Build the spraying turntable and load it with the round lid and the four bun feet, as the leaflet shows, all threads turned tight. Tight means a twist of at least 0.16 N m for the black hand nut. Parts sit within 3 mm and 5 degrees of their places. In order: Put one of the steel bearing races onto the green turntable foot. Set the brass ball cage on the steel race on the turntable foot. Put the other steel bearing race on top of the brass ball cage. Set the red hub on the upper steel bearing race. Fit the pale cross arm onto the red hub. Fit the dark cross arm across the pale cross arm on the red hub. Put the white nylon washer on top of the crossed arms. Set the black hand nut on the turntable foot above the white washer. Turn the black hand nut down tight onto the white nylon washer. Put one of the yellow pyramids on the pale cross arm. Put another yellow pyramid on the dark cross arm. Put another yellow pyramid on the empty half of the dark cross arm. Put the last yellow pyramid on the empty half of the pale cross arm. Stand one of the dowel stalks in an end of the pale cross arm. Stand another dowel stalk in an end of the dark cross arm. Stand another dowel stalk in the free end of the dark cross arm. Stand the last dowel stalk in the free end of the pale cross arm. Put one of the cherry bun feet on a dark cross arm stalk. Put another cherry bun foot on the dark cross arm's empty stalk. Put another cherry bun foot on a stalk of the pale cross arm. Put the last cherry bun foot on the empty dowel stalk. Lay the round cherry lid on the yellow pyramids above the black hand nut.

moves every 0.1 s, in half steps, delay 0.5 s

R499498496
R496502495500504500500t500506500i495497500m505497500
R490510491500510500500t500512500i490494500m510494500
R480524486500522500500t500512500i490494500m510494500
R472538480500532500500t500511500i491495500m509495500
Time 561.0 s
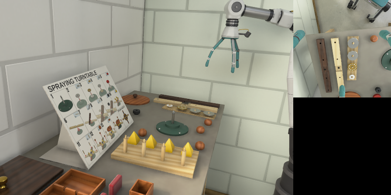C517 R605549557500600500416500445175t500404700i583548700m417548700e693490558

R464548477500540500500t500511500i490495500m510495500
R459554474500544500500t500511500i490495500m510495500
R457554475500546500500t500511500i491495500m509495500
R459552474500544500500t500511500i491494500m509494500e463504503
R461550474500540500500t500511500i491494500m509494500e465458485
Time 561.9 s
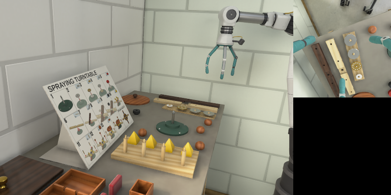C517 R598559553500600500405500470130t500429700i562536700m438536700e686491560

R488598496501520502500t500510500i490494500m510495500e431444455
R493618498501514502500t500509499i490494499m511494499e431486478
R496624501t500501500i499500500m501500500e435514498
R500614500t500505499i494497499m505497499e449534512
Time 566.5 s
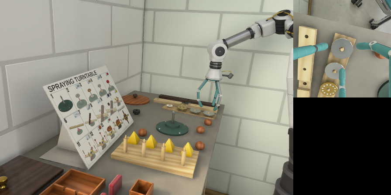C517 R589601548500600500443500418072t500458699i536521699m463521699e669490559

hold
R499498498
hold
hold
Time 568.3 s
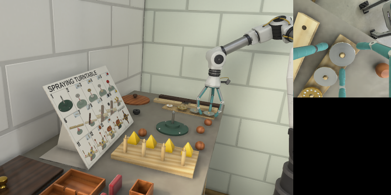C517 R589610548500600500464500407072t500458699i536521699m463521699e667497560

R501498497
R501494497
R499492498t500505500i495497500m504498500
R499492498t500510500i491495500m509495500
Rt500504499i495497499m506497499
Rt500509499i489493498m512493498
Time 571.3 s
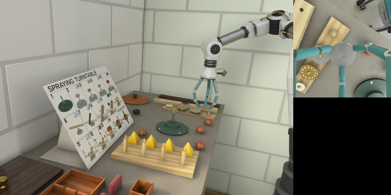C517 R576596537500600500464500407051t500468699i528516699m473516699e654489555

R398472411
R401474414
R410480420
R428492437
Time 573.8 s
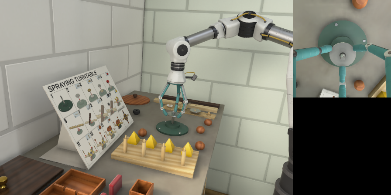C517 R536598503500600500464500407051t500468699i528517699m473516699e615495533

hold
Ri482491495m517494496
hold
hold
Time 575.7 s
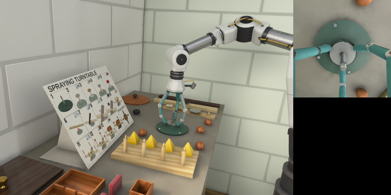C517 R536606504500600500464500407057t500465699i530518698m470518699e614500533

Rm499500501
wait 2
R501480502
R505462513500502500500t500499500m499500500
R515454548500504500500
R528460583500508500500
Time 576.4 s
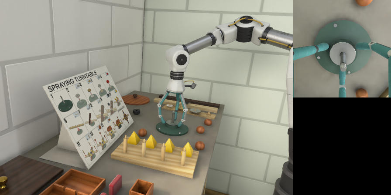C517 R536606504500600500464500407069t500459699i536520699m465520700e614500533

R537476614500510500500
R543488631500512500500
R546496639500512500500
R546500641500512500500
R547502643500512500500
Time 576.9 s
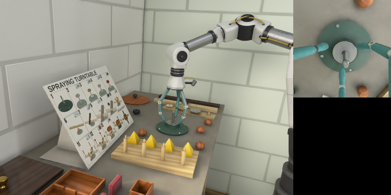C517 R537601508500600500462500407070t500459699i536520699m464520700e618497536

R546502641502512499500
R545502637502510499500
R542502627502510499500e542516527
R536502606500508500500
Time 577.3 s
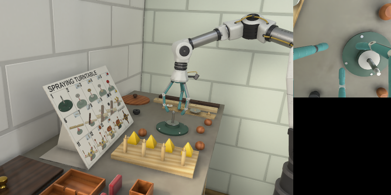C517 R544599528500600500457500410070t500458699i536520699m464520700e629498545

R527500580500508500500
R517498547
R508498523502502499500
hold
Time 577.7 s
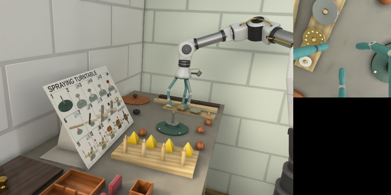C517 R550600548500600500452500412070t500458699i536520699m464520700e636500550

hold
hold
hold
hold
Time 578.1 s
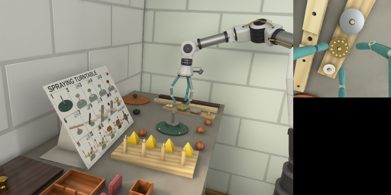C517 R555601564500600499448499415070t500458699i536520699m464520700e641502554

hold
R499496496
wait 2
R499508496
R499520496
R501536496
R501542496
R501542496
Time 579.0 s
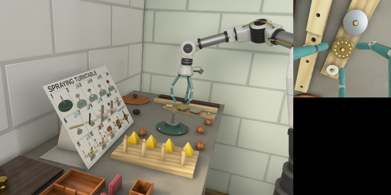C517 R555600564500600500448500415070t500458699i536520699m464520700e641502553

R499534496
R499522496
hold
hold
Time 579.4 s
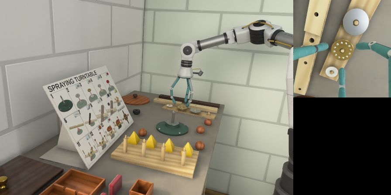C517 R555605564500600500448500415070t500458699i536520699m464520700e640504554

Rt500503500i498499500m503499500
Rt500508500i493496500m505498500
Rt500510500i496498500
R499498498t500505500i496498500m505497500
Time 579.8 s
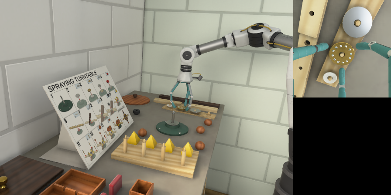C517 R555610564500600500448500415070t500458699i536520699m464520700e639507554

Rt500499500i496498500m505497500
Rt500503499i495497499m505497499
Rt500509498i489494497m510494497
Rt500515497i483490495m517491495
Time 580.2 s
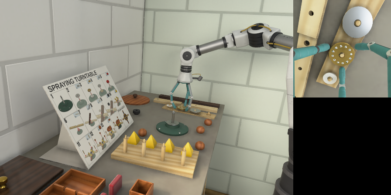C517 R555610564500600500448500415059t500465699i531518699m468519700e639507554

Ri483490496m517490495
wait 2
R501480497
R500464494
R494442477
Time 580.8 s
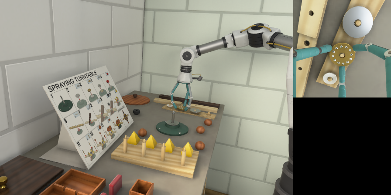C517 R555610564500600500448500415052t500468699i528516699m472517699e639507554

R486430454
R476430421
R467440395
R461454374i483492495
R458464366
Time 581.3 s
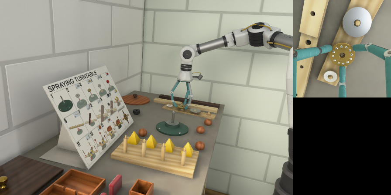C517 R555606563500600500448500415052t500468699i528516699m472517699e640504554

R458470364
R459474364e443476455
R459474362i485491496e442476451
R459474362e443476448
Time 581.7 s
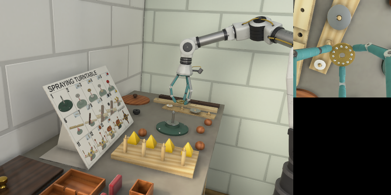C517 R551596550500600500448500415052t500468699i528516699m472517699e637497550

R461476367e443484448
R463476379e448486449
R469480401e456488454
R477484423e466494465
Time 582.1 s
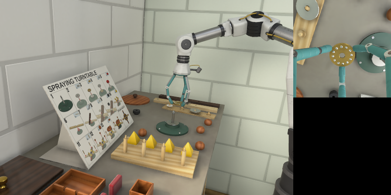C517 R544592528500600501448500415052t500468699i527517699m471516699e628492543

R487490452
hold
R498496490498500501500
hold
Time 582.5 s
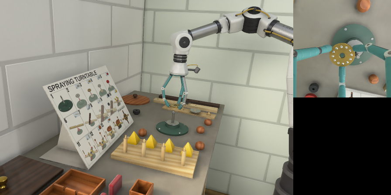C517 R538589509500600501448500415052t500468699i528517699m471516699e619489534

hold
hold
R499500498
R499504498
